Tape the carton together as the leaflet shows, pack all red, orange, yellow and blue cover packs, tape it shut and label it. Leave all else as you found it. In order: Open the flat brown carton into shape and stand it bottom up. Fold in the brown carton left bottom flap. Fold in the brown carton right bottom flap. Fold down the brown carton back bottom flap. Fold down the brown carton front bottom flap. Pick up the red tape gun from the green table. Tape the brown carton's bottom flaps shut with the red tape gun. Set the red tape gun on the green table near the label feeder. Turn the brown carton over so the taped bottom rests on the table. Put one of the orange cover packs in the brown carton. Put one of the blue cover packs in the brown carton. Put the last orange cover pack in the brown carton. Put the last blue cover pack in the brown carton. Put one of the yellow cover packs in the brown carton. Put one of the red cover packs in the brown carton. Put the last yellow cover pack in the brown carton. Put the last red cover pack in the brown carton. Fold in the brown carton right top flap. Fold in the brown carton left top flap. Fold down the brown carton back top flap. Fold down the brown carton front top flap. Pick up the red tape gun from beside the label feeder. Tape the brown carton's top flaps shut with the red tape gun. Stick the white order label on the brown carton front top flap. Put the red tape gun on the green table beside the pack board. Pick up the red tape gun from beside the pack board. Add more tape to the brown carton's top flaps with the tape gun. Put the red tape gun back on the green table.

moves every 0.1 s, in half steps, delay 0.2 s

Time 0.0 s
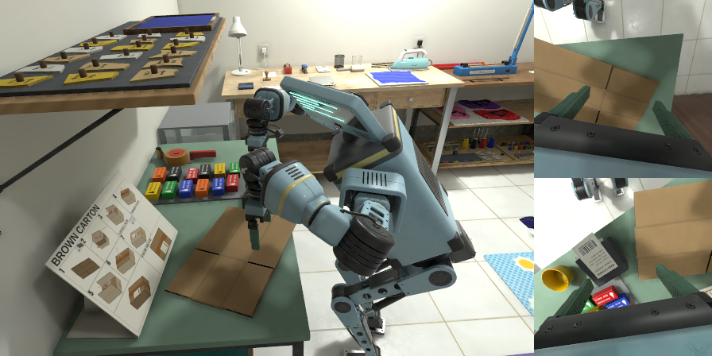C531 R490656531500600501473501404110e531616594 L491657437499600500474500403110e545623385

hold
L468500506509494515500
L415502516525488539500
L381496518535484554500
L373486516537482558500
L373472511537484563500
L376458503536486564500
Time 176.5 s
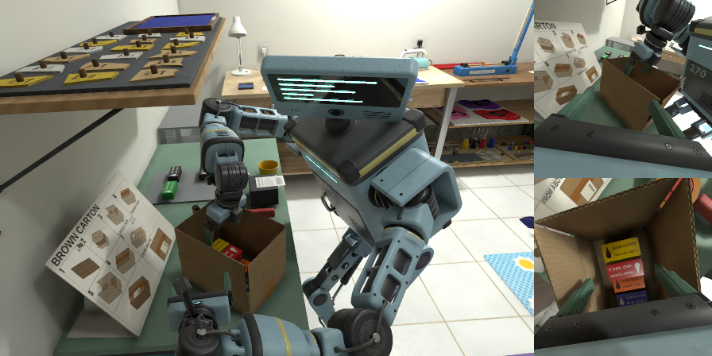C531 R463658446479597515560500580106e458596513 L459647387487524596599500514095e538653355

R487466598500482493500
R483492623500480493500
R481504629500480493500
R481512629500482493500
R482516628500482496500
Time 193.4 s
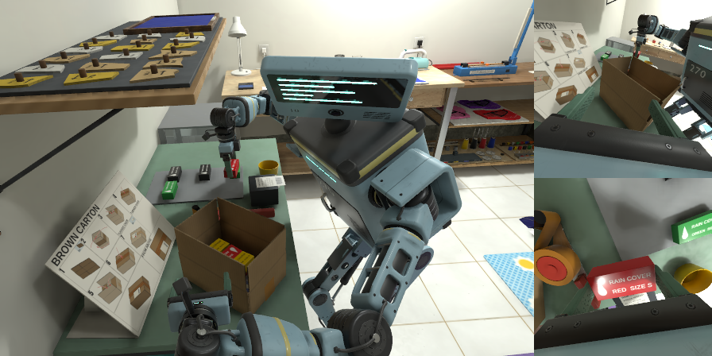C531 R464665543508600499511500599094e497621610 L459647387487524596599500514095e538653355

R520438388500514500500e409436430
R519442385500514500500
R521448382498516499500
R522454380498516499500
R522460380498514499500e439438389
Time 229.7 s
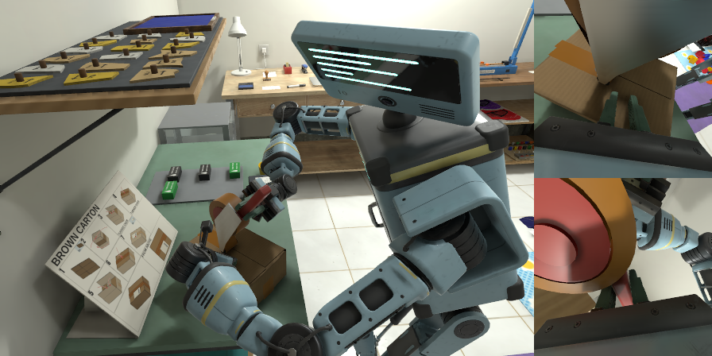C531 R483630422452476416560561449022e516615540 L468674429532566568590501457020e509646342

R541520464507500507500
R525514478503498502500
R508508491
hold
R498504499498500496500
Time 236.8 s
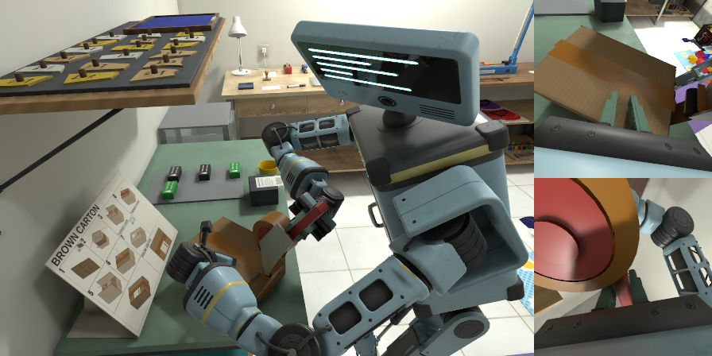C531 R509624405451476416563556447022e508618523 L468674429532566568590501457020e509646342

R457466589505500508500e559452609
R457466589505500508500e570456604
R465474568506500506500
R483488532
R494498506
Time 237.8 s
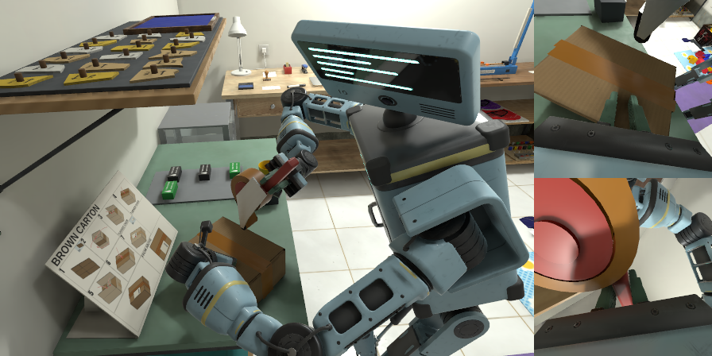C531 R497614430452478415560562450022e524605551 L468674429532566568590501457020e509646342

R470536606495500511500e590536572 L481398470
R474536604497500512500e580516557 L490398475497500501500
R476534600496500514500e568506542 L495408474494492499500
R476530600493500515500e556500532 L498420468489480498500
R477528601492500516500e545500523 L508438456482462498500
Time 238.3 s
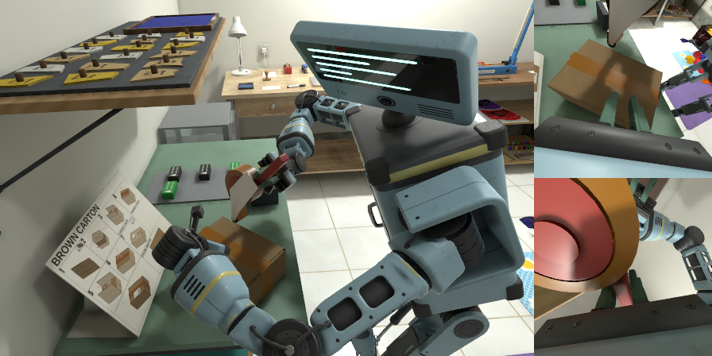C531 R491622453454470416555564447022e544612567 L465653422531567567591500458020e505635338

R481520599489500521500e533502515 L516450444476446497500
R498494588482500533500e519508507 L520452433476438497500
R510476572478500540500e506512501 L522452427479434496500
R510476541485500528500 L522446422484434499500
R504488512493500512500 L525446421487432502500
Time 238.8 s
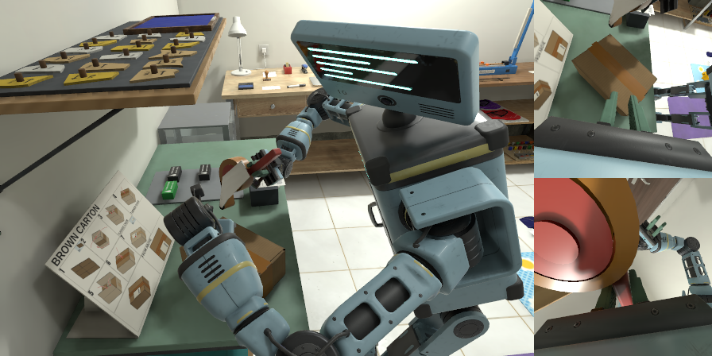C531 R487626478463451421541567439022e552614571 L469638408504579561600494501020e513625319

L523446425492432502500
L522448427495432504500
R500498500 L519454432498434503500
L516456439501436506500
L510474464501460506500
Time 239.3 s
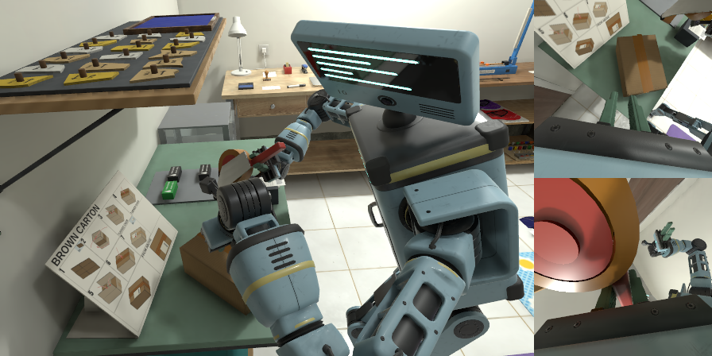C531 R488624482467444424536567435022e552614571 L475623388468583545580499560020e526614303

L503492488501486503500
hold
hold
R501498498
hold
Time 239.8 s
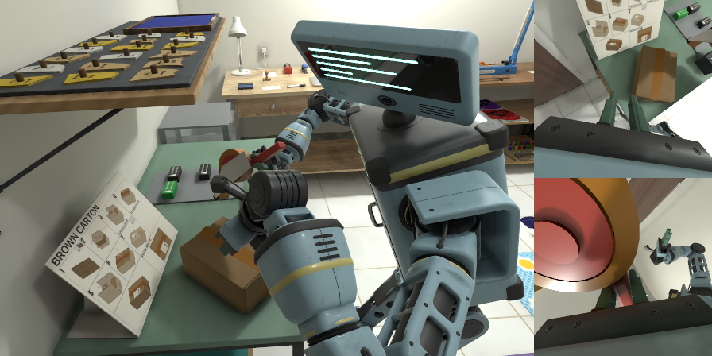C531 R488624482467444424536567435022e552614571 L477619381455582537563500577020e530611300

R502498497 L501500498
R504496498 L500500496
hold
hold
L502502501
hold
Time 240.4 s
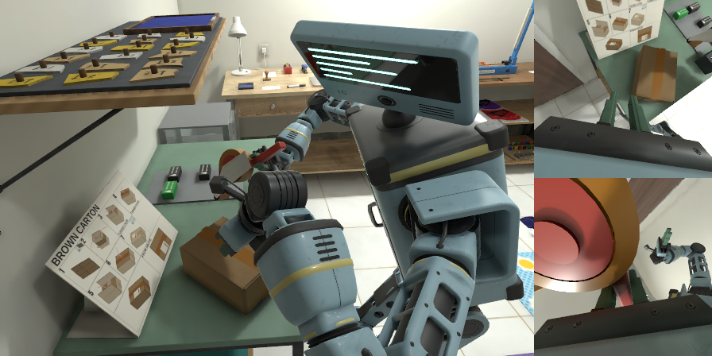C531 R488624482467444424536567435022e552614571 L477618381455582537564500577020e530611300

hold
Le509476494
Le514466490
Le515462491
Le514466492
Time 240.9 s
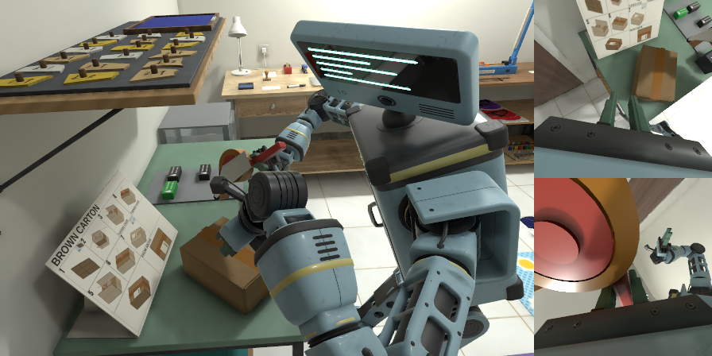C531 R488624482467444424536567435022e552614571 L477619381455582536563500577020e532608299

Le518458490
Le516464493
L501500498e511472497
L500498500500500500500e512470496
Le511470497
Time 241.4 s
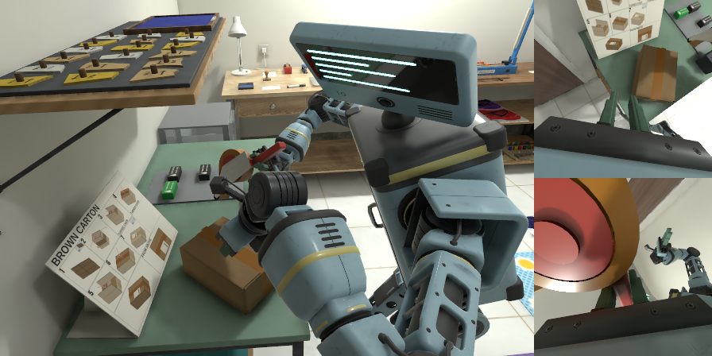C531 R488623482467444424536567435022e553614571 L477619381455582537564500577020e535599297

L501498498e512468496
Le511472497
Le508474498
Re502498501 L500500500e512468500
Le518454502
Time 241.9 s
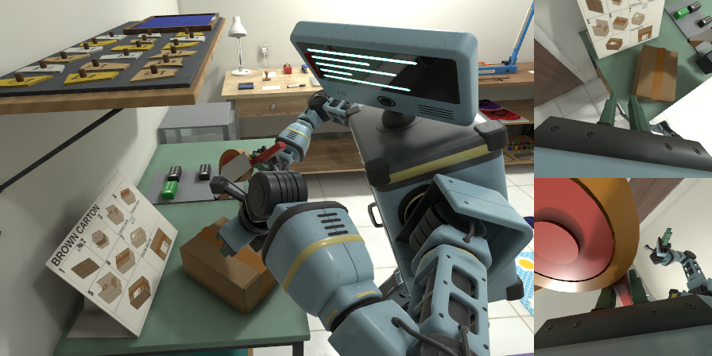C531 R488624482467444424536567435022e552614571 L477619381455582537563500577020e538594296

hold
hold
hold
hold
hold
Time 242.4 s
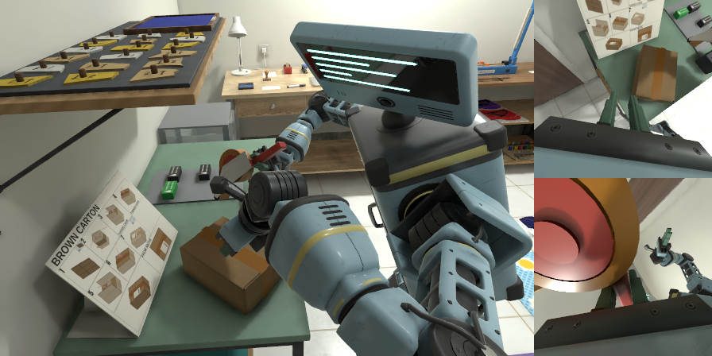C531 R488624482467444424536567435022e553615571 L477619381456582537564500577020e540588296

hold
B499498497
B496494490
B492489482
B488484475
B484480468
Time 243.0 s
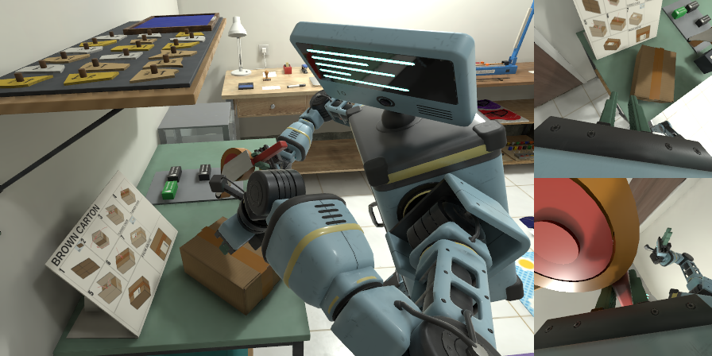C531 R491624486465444425534567434022e558615574 L477619386457582538566500575020e538588300

R502498501 B481476461
B479473456
B476470451
B474468448
L503498499 B472466444
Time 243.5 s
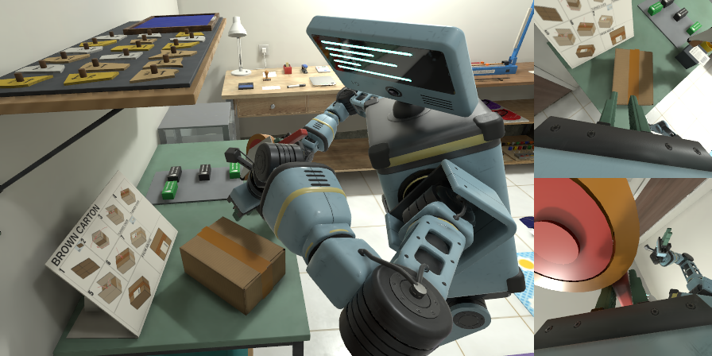C531 R512624513454444431524567430022e592615590 L484619416463582544576500565020e531588322

B471465441
B471465441
B471464441
B471464440
B472466442
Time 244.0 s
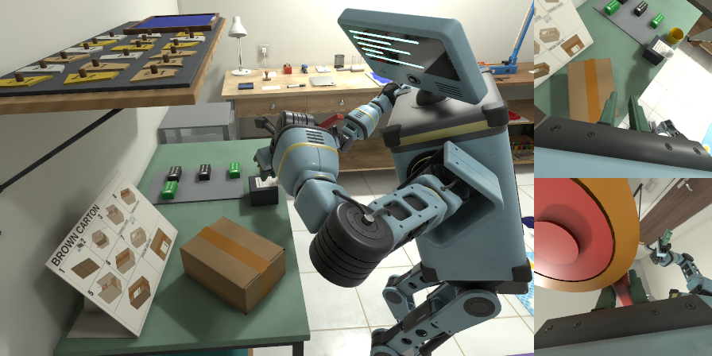C531 R550624546440444443508567426022e644615603 L501619457473582551588500547020e527588354

B473467445
B475469450
B478472454
B481475459
B483479465
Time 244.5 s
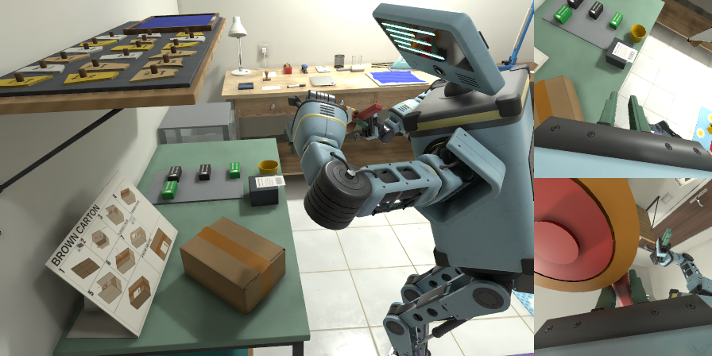C531 R590624568430444456493567426022e693615605 L524619490484582555596500528020e529588384

B486483472
B490488479
B494492487
B498496495
hold
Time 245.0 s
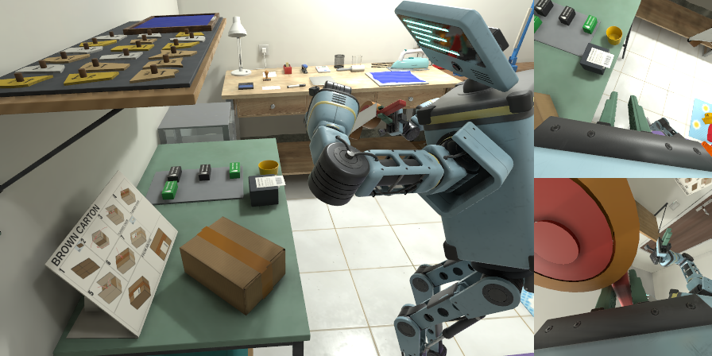C531 R611624575426444463486567427022e717615602 L538618504489582557598500519020e532588399

hold
hold
hold
hold
hold
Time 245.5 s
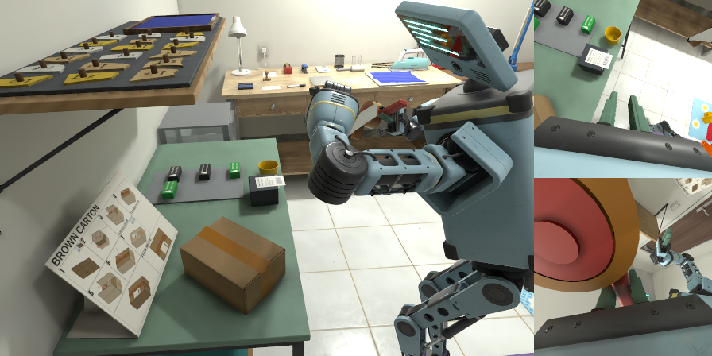C531 R610624575426444463486567427022e717615603 L537619505489582557598500519020e532588399

hold
R498500499 L500502500
R499522497499498497500e521550489 L500516500498500499500e485546512
R500556488499496490500e540600478 L501544498495500497500e474596526
R501576484497496486500e542624470 L501554498495500497500e470622533
R501554484497498493500e535616465 L502516501502500501500e476610535
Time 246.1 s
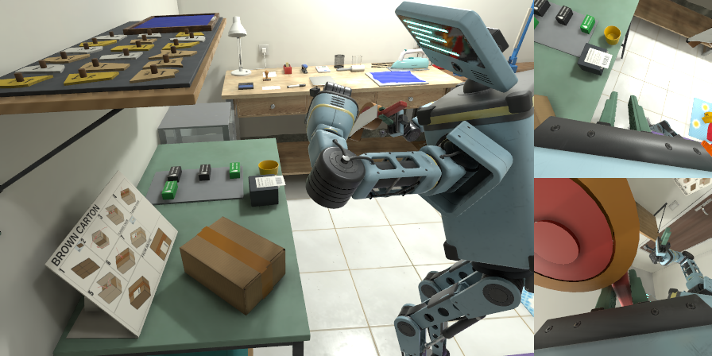C531 R610630574425446462490566426022e720625601 L538623505490583555598499519020e529598402

R501504498500502504500e529594461 L500486500507500504500e485582533
R502446520508506517500e519552474 Le493542519
R502444523509506515500e506516490
Re501502498
hold
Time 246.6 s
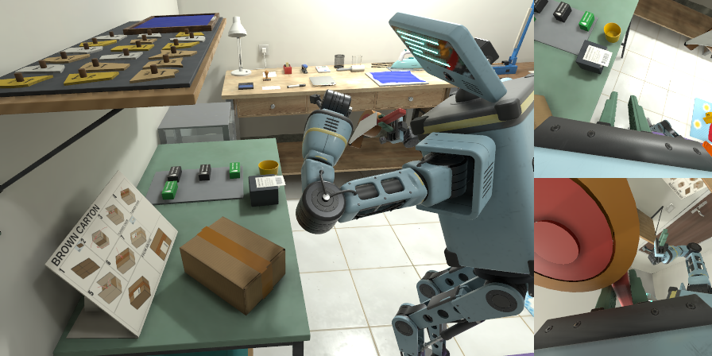C531 R610630575426444462487567427022e726644594 L538625505489582557598500519020e526616408

L500500500499500502516
L494502499490494524500
L487506499478488550500
L483514508472486565500
L482526517467484564500e484472605
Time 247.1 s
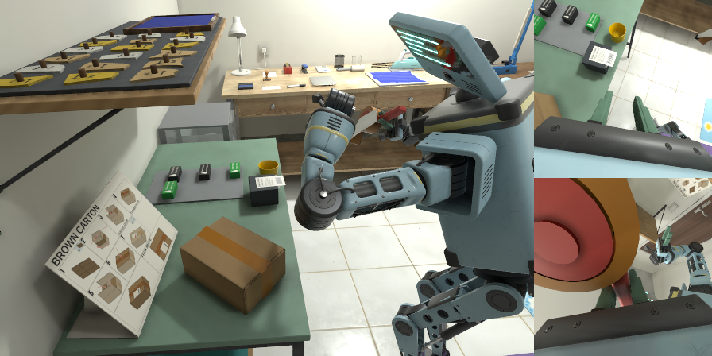C531 R610630575426444463486567427022e726644594 L536625504472582549596519522036e524614414

R500498500 L483540532470484557500e492478612
L483552543473486547500e498496609
L484566553473488540500e506496609
L483576565475488536500e515484613
L485586573477490533500e526480617
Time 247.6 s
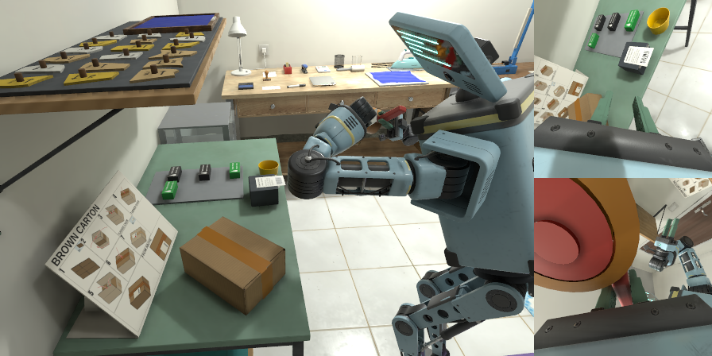C531 R610630575426444463486567427022e726644594 L531637514430568521571567521036e522610443

L487590579478490529500e538474622
L487594579480490525500e554470630
L485594578482490522500e567478628
L485592578481490519500e577500623
L486586576481490519500e580538610
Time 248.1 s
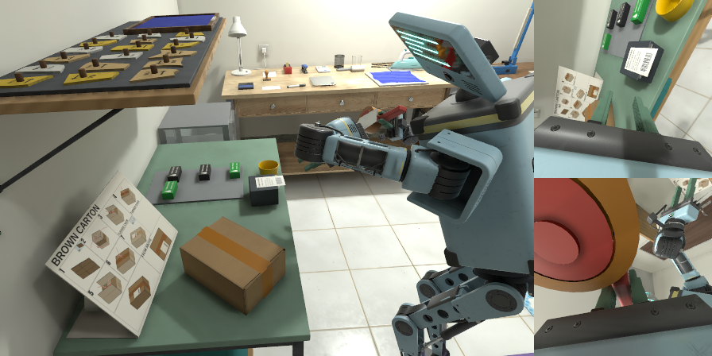C531 R610630575426444463486567427022e726644594 L527661535413549501549587511036e534604476

L490580569485492517500
L497554543490494508500
L501520514497498501500
hold
hold
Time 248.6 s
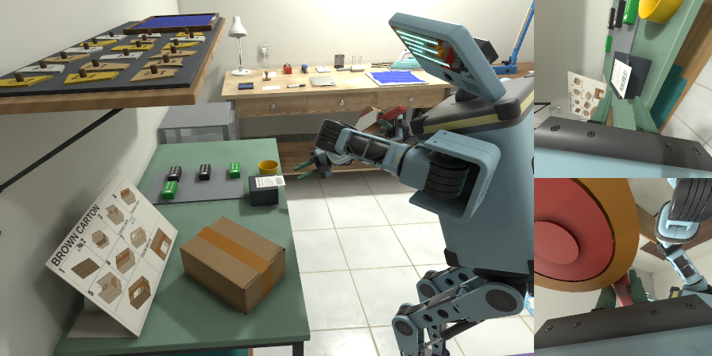C531 R610630575426444463486567427022e726644594 L524676549408537490537593503036e549614495

hold
hold
hold
L498502499
hold
hold
